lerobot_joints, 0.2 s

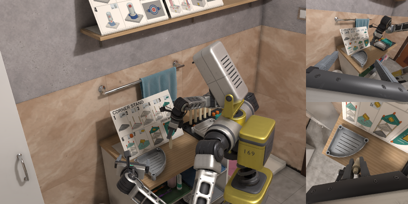R joints 64 30 -65 120 -122 101 58, 411 -67 171, 31 10 -95, 34 -94 1, 17. L joints -19 50 44 116 -56 76 -64, 356 320 294, 48 -84 -24, -88 -45 -17, 110. Torso joints 410. Base. Camera -363 1192 1171, 50 -73 -47, -84 -54 -6
{"right_j1.pos": 64.1, "right_j2.pos": 30.3, "right_j3.pos": -65.4, "right_j4.pos": 120.4, "right_j5.pos": -121.9, "right_j6.pos": 100.8, "right_j7.pos": 57.8, "right_grip.pos": 15, "left_j1.pos": -19.0, "left_j2.pos": 50.0, "left_j3.pos": 43.7, "left_j4.pos": 116.0, "left_j5.pos": -55.6, "left_j6.pos": 76.3, "left_j7.pos": -63.6, "left_grip.pos": 100, "t1.pos": 410.4, "forward.pos": 0.0, "left.pos": 0.0, "turn_left.pos": 0.0}

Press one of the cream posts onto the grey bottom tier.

{"right_j1.pos": 65.0, "right_j2.pos": 21.9, "right_j3.pos": -69.1, "right_j4.pos": 116.2, "right_j5.pos": -124.1, "right_j6.pos": 99.7, "right_j7.pos": 57.6, "right_grip.pos": 0, "left_j1.pos": -19.0, "left_j2.pos": 50.0, "left_j3.pos": 43.8, "left_j4.pos": 116.0, "left_j5.pos": -55.6, "left_j6.pos": 76.3, "left_j7.pos": -63.6, "left_grip.pos": 100, "t1.pos": 409.9, "forward.pos": 0.0, "left.pos": 0.0, "turn_left.pos": 0.0}
